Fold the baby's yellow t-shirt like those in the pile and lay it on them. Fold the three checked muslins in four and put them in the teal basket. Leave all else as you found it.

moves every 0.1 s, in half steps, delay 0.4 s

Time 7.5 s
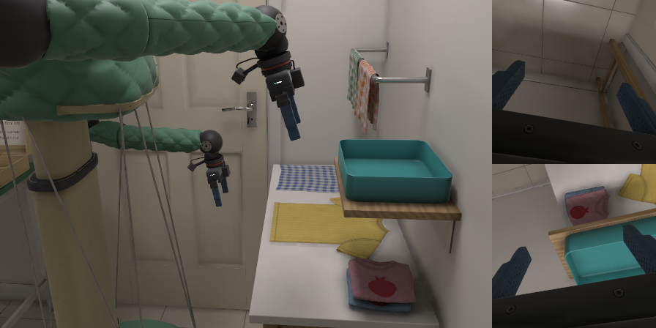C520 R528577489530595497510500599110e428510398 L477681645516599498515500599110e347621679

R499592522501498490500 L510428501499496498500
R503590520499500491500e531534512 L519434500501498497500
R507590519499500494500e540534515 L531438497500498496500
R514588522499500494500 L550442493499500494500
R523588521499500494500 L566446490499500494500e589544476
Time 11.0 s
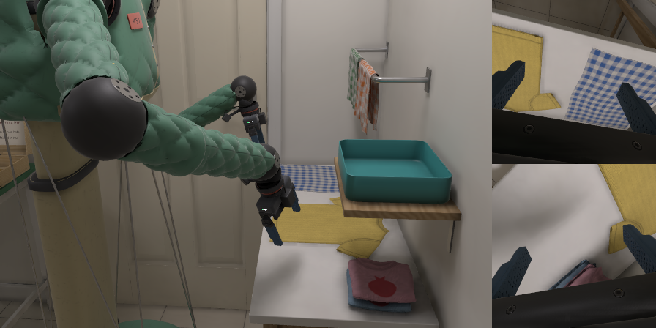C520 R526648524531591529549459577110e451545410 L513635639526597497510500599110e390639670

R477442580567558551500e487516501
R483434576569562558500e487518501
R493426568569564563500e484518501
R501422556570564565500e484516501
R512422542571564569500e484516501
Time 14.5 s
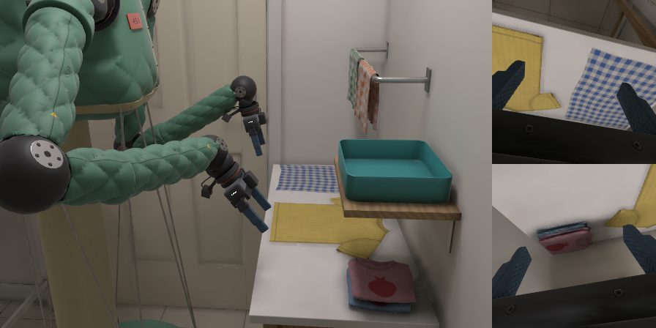C520 R513639513561579494510500600110e420566410 L513635639526597497510500599110e390639670

R495496503
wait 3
R536522513500500500490e528524518 L498508466499500494490
R572548526499500498479e551552537 L498520428499500487479
R589560530e557564547 L499526411498500482500
R585556527501500497477e552558546 L500526416498500482490
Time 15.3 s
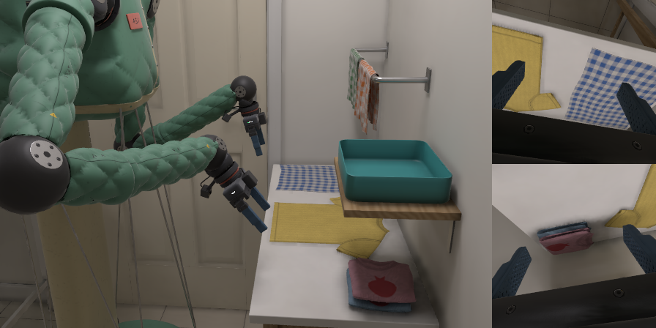C520 R513639513561579494510500600110e420566410 L513635639526597497510500599110e390639670

R581550528500500496500e549552545 L498526417497500483500
R573544528500500496490e546546544 L499524418497500483490
R571540527500500496500e546542544 L501526417498502482500
R567536525500500496490e542536542 L502526419497502480490
R563528522 L504526422497500483500
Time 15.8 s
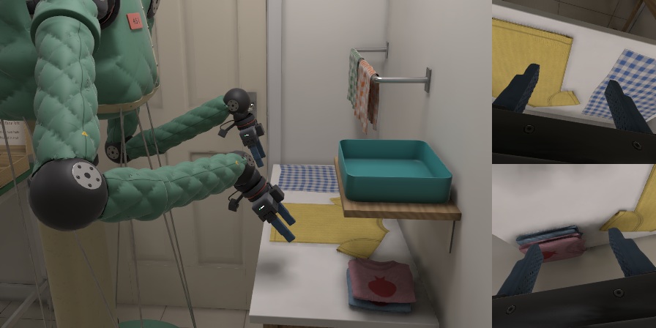C520 R532652519563578494510500599079e431578419 L513641620537593497510499600079e384638663

R560522522499500498494 L503526421497500483493
R555520520499500498500 L504530420498500485500e497500469
R550516521501500497494 L505530417498500485492e512504481
R549512522 L509530415498500485500e529508494
R546510521499500498494 L509532415497502488493e534508491
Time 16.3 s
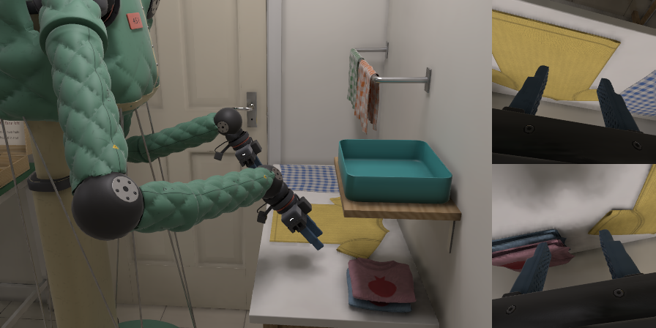C520 R551662525565576494510500599053e442588430 L514648598551586495510500600052e377637654

R544508522 L510532417497502488500e538510489
R541508517499500498494 L511530423497500488493e530508479
R537508515 L510530433498500485500e531506486
R531508512500500500497 L509528445499500487497e531506493
R529508513 L507530463498500489500
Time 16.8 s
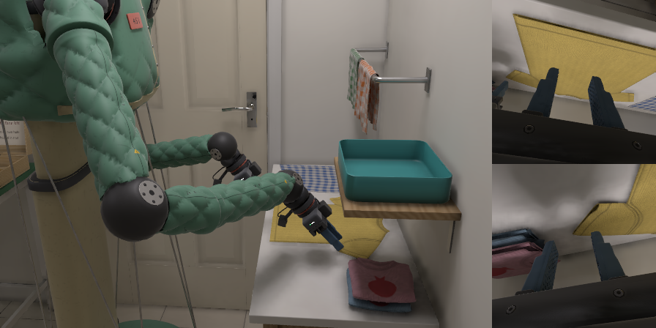C520 R564667530566575493510500599041e451594439 L517657576561579494510500599037e380638650

R527506509 L507526477497502492500
R523506507 L505524485
R519508505 L505524490
R517508504 L505524492
R513506502 L501522494
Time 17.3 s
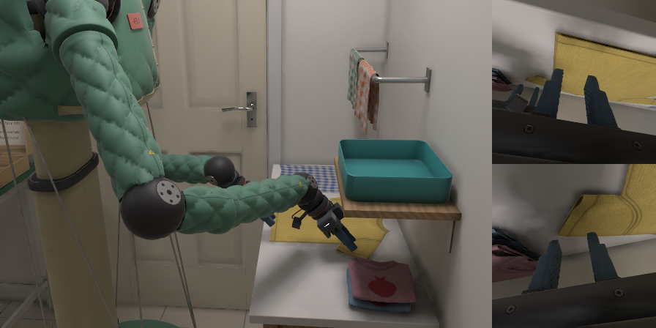C520 R574670534566575493510500599032e457596445 L520666560570571493510500600027e386639647

R507502503 L499514498
hold
hold
hold
hold
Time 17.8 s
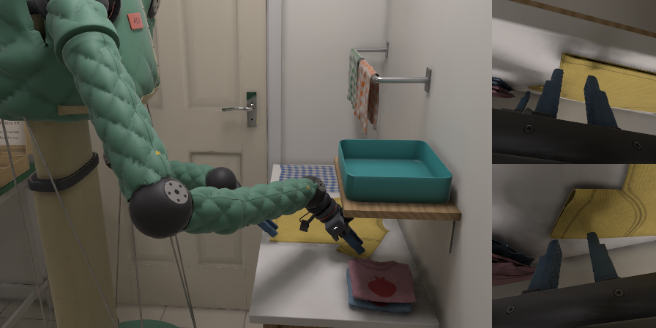C520 R579673534566575493510500599032e460598449 L521672558571571493510500599027e387639645

L498496501
L497494502
hold
R498496501
L498498501
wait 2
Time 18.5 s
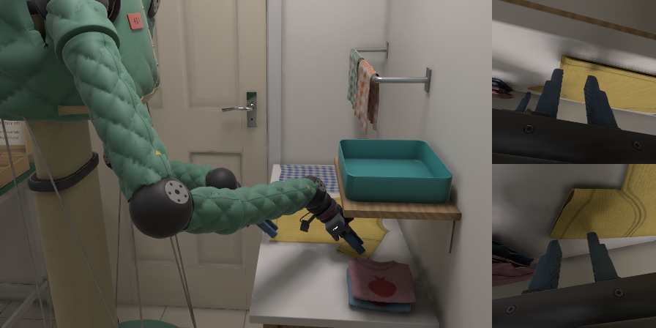C520 R579673534566575493510500599032e460598449 L521672558570571493510500599027e387639645

R501502502 L498500501
R501506502e508498505 L499504503
R501506502e508500505 L499508503
R503506501e505502504 L499508503
R503506501e504504507 L499508503
R503506501e504502507 L499506503
Re503502505
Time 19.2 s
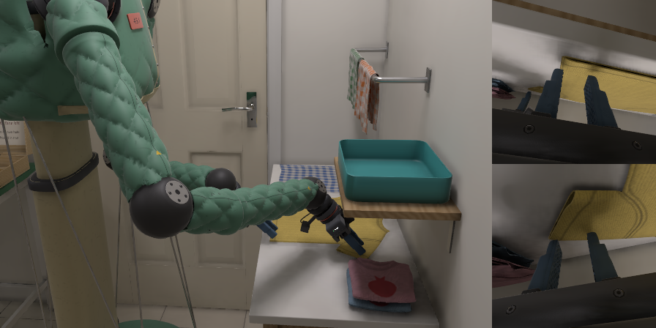C520 R579674534566575493510500599032e461598449 L521673558570571493510500599027e387639645

hold
hold
hold
L500500500
R499500503500500500495 L498500501500500500496
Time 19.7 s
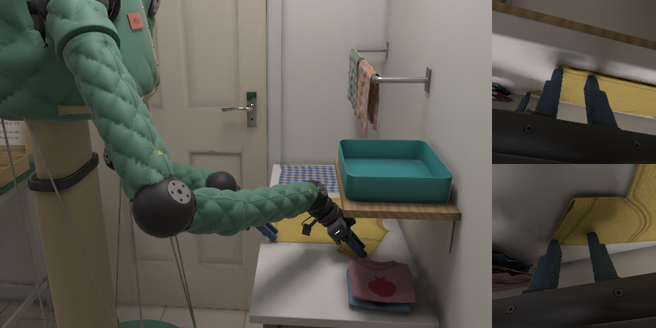C520 R580675534566575493510500599032e461598450 L521675558570571493510500599027e387639646

L499500503
R499500506500500500490 L499500506500500500490
hold
R499500506500500500490 L499500506500500500497
R499500506 L500500507
R499500506 L500500507500500500497
R499500506500500500490
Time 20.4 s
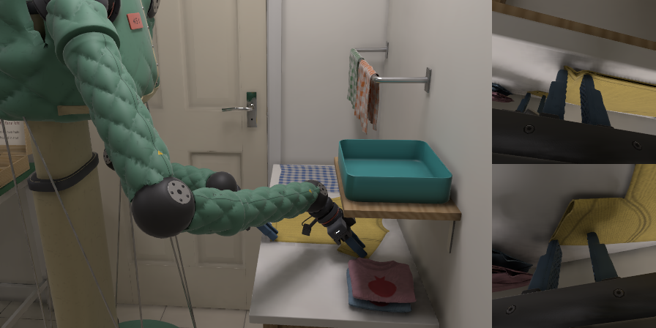C520 R580675534566574493510500599032e461598451 L521675558571570493510500599017e387639646

R499500506500500500490 L499500506500498500497
R499500506500500500490
R499500506500500500490 L499500506500500500497
R497500507500500500495 L500500507
R497500507500500500495 L500500507
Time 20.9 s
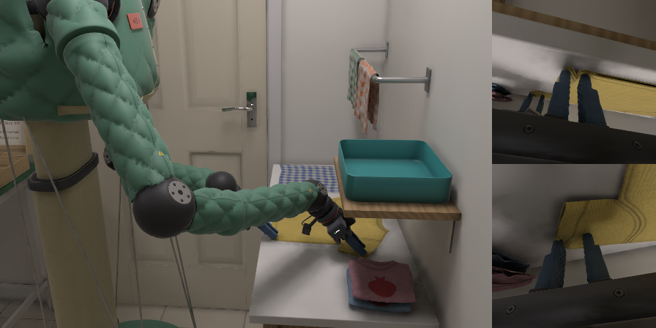C520 R581675535567574493510500599022e462599451 L521675559571570493511500599011e387639646

R499500506 L500500507
R499500506
L499500506
hold
hold
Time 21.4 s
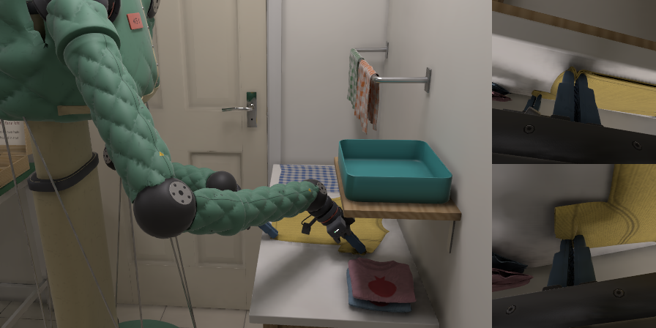C520 R581675537567574493510500599003e462599452 L521675560571570493510500599003e387639647

hold
R499488510497500502500 L499494506494500501500
R500474519492500503500 L498488508488500503500
R501466525489500502500e527494514 L499484510485500502500
R500466526488500500500e528494515 L499482510487500501500
R502466527488500500500 L501482509487500501500
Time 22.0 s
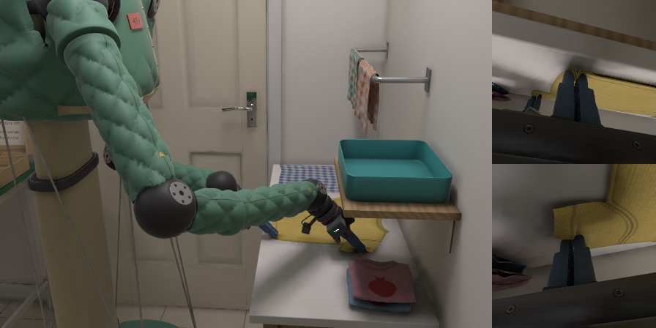C520 R581675537567574493510500599003e462600452 L521675560571570493510500599003e387639647

R501470528488500503500 L500486507487500501500
R501472532488500503500 L499486510484500501500e508500521
R501472537488500500500 L500486512484500501500e508500524
R503474536488502500500 L500488512487500501500e507500519
R503478538488500500500 L499490510487500501500
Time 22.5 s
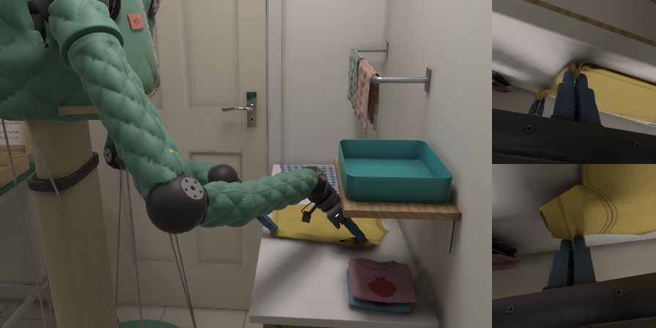C520 R581668543566574487510509599003e467599455 L522672562569570485510512599003e386639651

R501480539488500500500 L497490511484500501500
R502484541488500500500 L498490513484500501500
R502486541489500502500 L498492513487500501500
R504488540489500502500e532502541 L501494513487500501500
R504492540488500500500e533500543 L501496513485500502500
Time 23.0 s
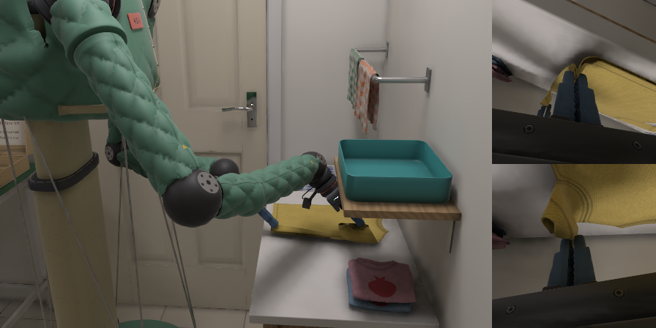C520 R582662551565573479510519598003e474599463 L522669564569569476510524597003e386639656

R503496543488500500500 L500496512485500502500
R501500544488500503500 L498498513484500501500
R502502541489500502500 L498498513486500499500
R501506539488500500500 L498500513487500501500
R500510538488500500500 L500502512487500501500
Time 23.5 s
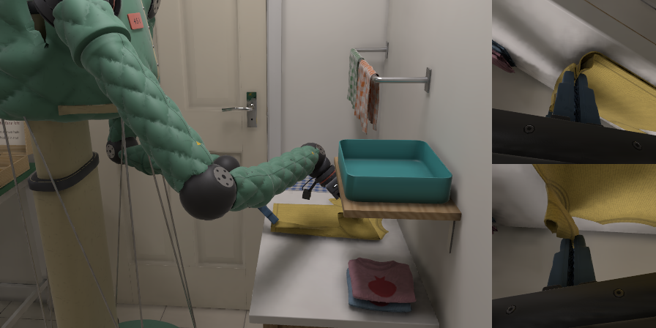C520 R583660562565571472509529595003e481600473 L522668567568566467509537592003e385639663

R501512537488500500500e524504551 L499504510485500502500
R502514534488500500500e523502549 L499506510484500501500
R502516534489500502500 L500506507484502501500
R500518531489500502500 L500506507487502501500
R501520528489500502500 L500506507487500501500
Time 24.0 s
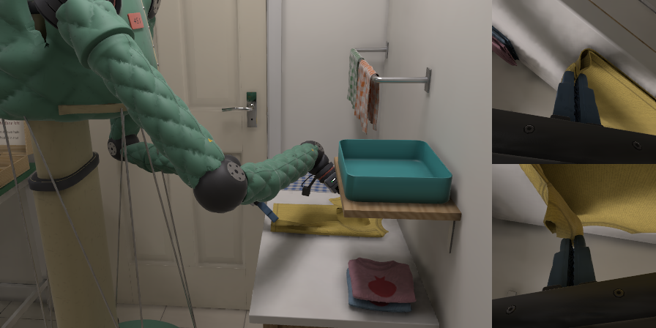C520 R584662572564568465509539592003e486603485 L522669570567562459508549587003e385638669

R500522526488500500500 L497508507487500501500
R501524521488500500500 L497510507485500502500
R499522517491500501500 L499510506487500501500
R499512510494500501500 L499504503491500501500
R498502504
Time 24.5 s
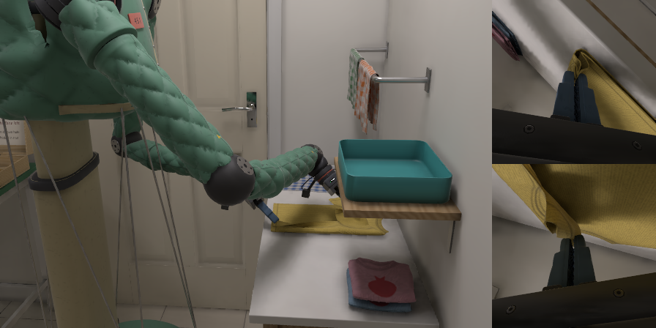C520 R585667581563565458508548587003e490604497 L523671572566557451508560580003e386637676

L499498498
hold
hold
hold
R499498498 L496498498
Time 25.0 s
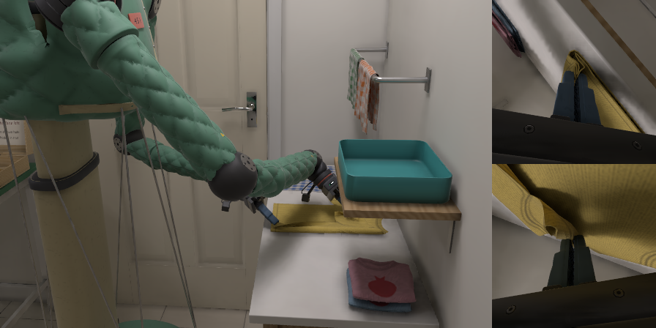C520 R585672585562562453508555583003e491605504 L523673574565553446507567574003e387636680

R498498497
hold
hold
hold
R499498498511500498504 L498496497515500498510
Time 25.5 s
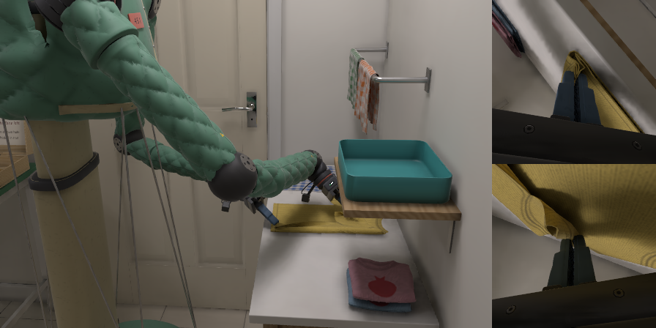C520 R585672584562562453508555583003e491605504 L523673573565553446507567574003e387636680

R499498498520500497506e493502481 L498496497528500497506
R498500497524500497500 L498496497533500496500
R498500501524500497511 L499496498533500496500
R498500501524500497500 L498498501536500497504
R499498506524500497506 L499498503536500497509
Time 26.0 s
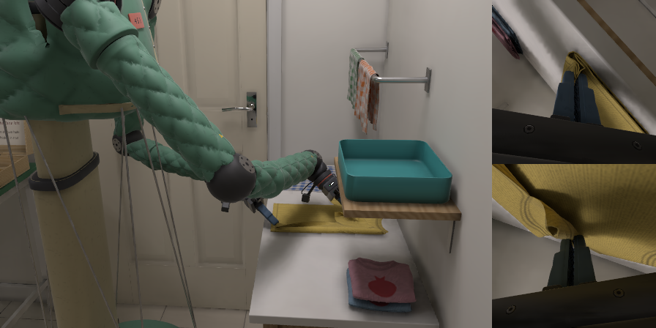C520 R585672584563564456508550586003e491606503 L523673573566556449508562578010e386636678

R499498506527500498500 L499498506535498495500e508506464
R498502508528500497506 L499500506535498495505
R499500510528500497500e483504480 L499500510536500497500
R499500514528500497500e486504485 L500500512532500499500
R499500514524500497500 L500498512527500498500
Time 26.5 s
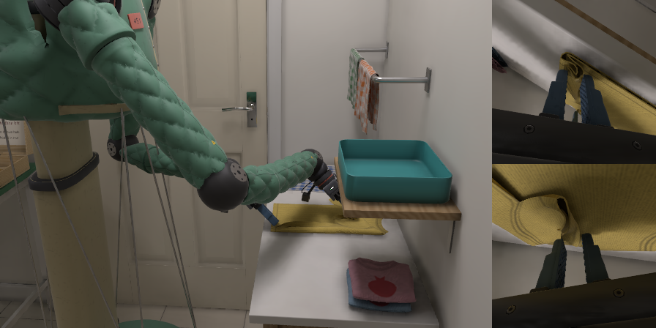C520 R585672585564571471510530595020e486607496 L523673573568566468510535593017e384638667

R496500517516498499500 L499500510518500498500
R498496520509498499500 L499498514511500498500
R500496523506500499503 L500498519506498499503
R499496529 L500498523
R500496531503500498500 L501498525503500501500
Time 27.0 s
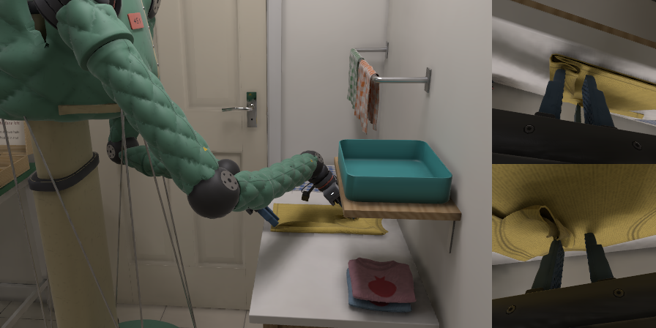C520 R585674588566574488510507599026e481609491 L523673576570571488510507599022e386639661

R499498533 L501498528504500500500
R498498534503500501500e511502529 L501496528
R498494534503500501500e512500528 L499496529502500499500
R499490536e512500528 L500490531
R496478540e514498531 L498478532
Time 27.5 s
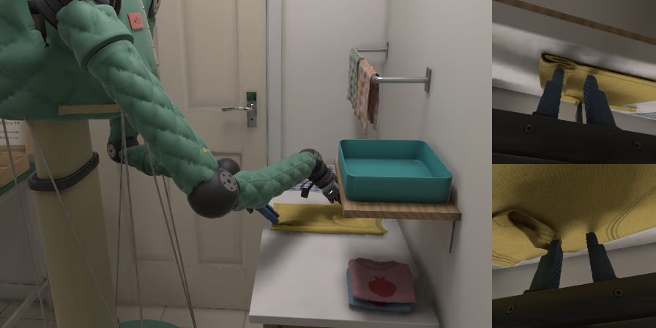C520 R586673594567574492510502599029e481611494 L524673581570571492510502599025e385639663

R497466544500500500503e516496533 L496466535
R497458544e518494533 L494460539
R497458544e517494532 L494458536
R498472527 L496470524
R498488508
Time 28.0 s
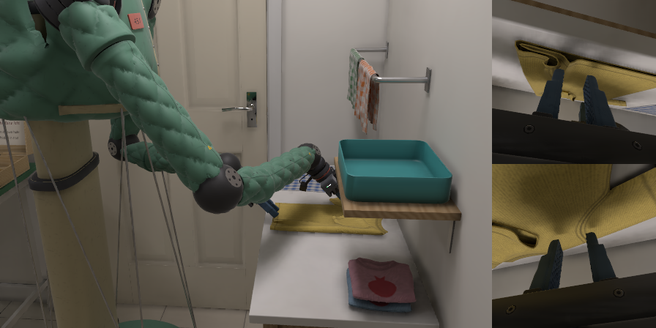C520 R586671604566574493510500600029e483612501 L524670589570571492510501599025e385638669

hold
L498496497
R499498498
hold
hold
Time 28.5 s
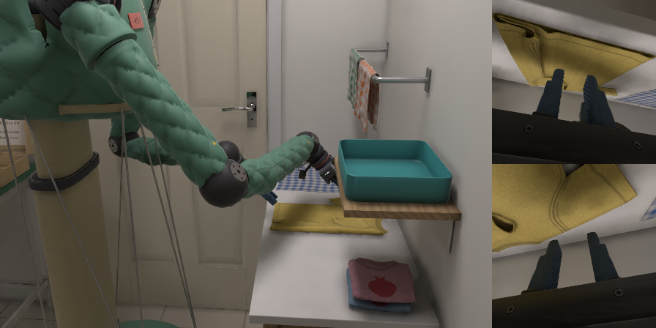C520 R585664612566575493510501599032e486611507 L523664596570571492510501599025e384637675

hold
R505504523 L508506535
R512510546 L516512568
R513514555 L518516578
R511516548e514496550 L514516569e517490558
R505516535 L510518550
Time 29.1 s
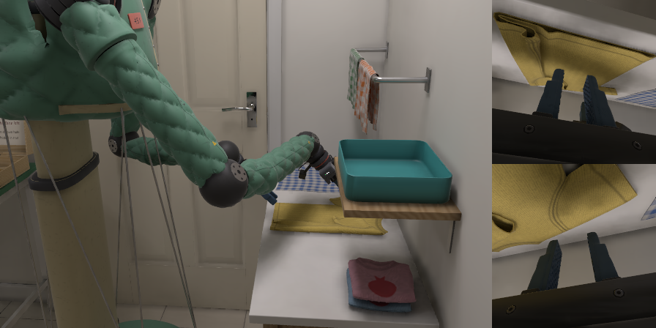C520 R585664612566574493510500599032e486611507 L523664595571571493510501600025e384637675

R504516521 L507518534
R501518513 L503518520
R501518509 L501520513
R500518504 L500518507
R499516503 L499516503
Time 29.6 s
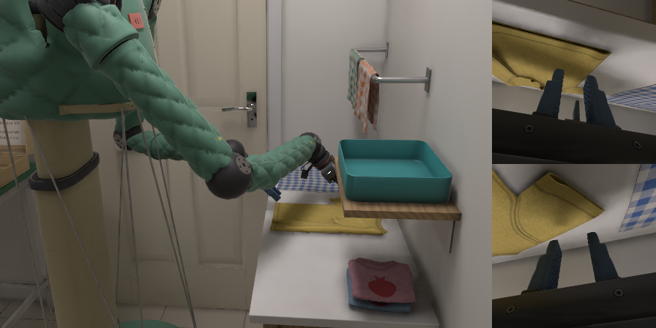C520 R589669623566574493510501599032e489611519 L527668612570571492510501599025e385634689

R498512501 L498512501
R497508499 L497510499
hold
L498500497
L499500498
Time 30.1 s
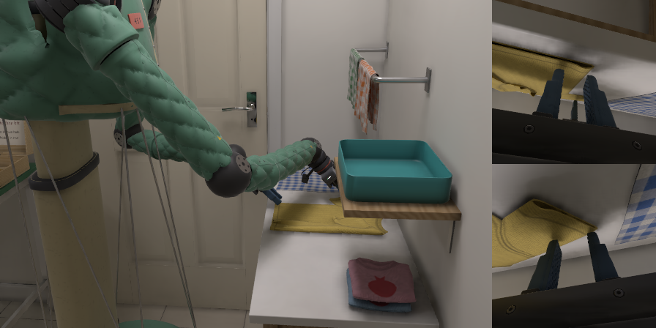C520 R590674626566574493510501599032e488612524 L528674616571571492510501599025e385633691

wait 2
L499500498
R497500495500500500494 L498500497503500501497
R496500493
R497500492500500500492 L499500494500500500492
R497500492 L499500494
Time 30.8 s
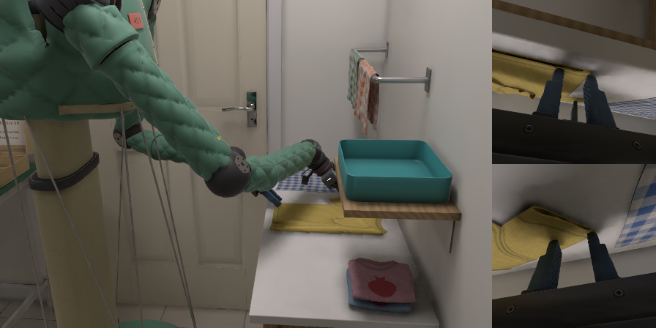C520 R589675626567574493510500599032e488612524 L528675616571570492510501600025e384633691

R497500492500500500495 L499500494500500500496
R497500492
R497500492500500500495 L497500495501500502497
R497500492 L497500495
R497500492499500503497 L499500494500500500497
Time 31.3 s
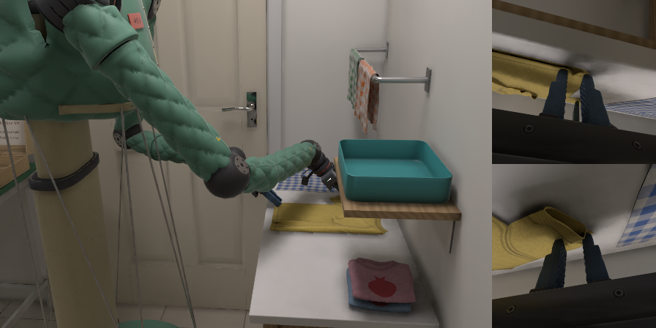C520 R589675625567574493510500600016e487612523 L528675615571570493510500600013e384633690

R496500490 L497500492
R496500490500500500497
hold
R499500494500502500506
Re508494505
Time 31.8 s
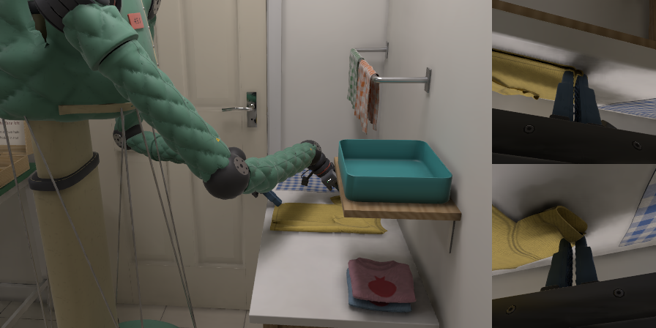C520 R589675624566574494510500600006e487612522 L528675614571570493510500600004e385634689

L498500497500500500495
hold
R498500497500500500495
hold
hold
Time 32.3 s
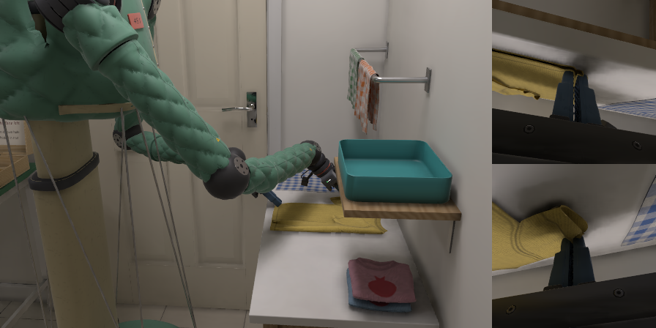C520 R589675623567574493510500599006e487612521 L528675614571570493510500600004e384634689

hold
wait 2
R497486488503500501500 L497494495506500501500
R496474482507500500500 L497488492512500500500
R496466474512500500500 L498484489513500499500
R496464474513500499500 L496482490513500499500
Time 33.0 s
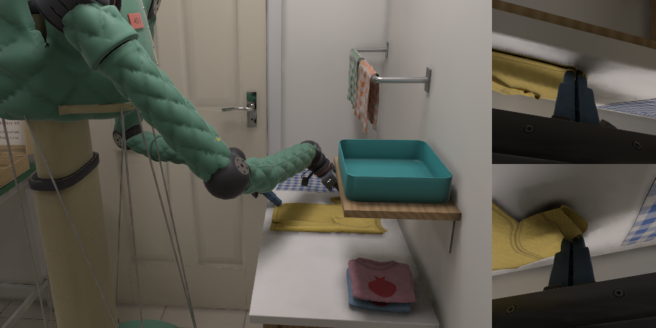C520 R589675623567574493510500599002e487612521 L528675614571570493510500600002e384634689

R496464470512500497500 L495482491515500498500
R495466473511500498500 L496482490515500498500
R496470470511500498500e496492460 L498484489513500499500
R496470467511500498500 L498486489513500499500
R497474464511500498500 L498486489513500499500
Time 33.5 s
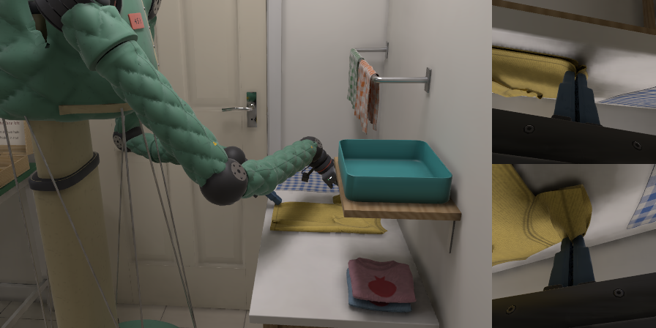C520 R589669618567574500510491599002e486612513 L527673612571570500510490599002e385635685

R496478463512500500500 L497488488513500499500e517508485
R495478461513500499500 L497488488515500498500e517508482
R495482458512500497500 L497490488515500498500e515508479
R493486462511498498500 L497492488513500499500e512508478
R494488459511500498500 L496494486513500499500e513508480
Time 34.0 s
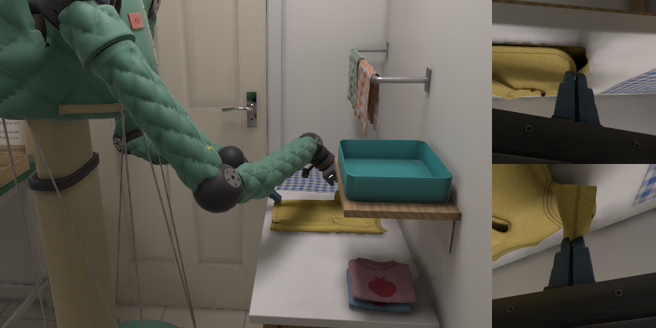C520 R588662610568573506510482598002e483612502 L527669610572569508510478597002e386636681

R495492458512500500500 L496494486513500499500e513506480
R495496461513500499500 L497496488515498498500e513506480
R495498461512500497500 L498498489515500498500e513506480
R493502462511500498500 L498500489513500499500e512506481
R495506461511500498500 L498500489512500497500e513506483
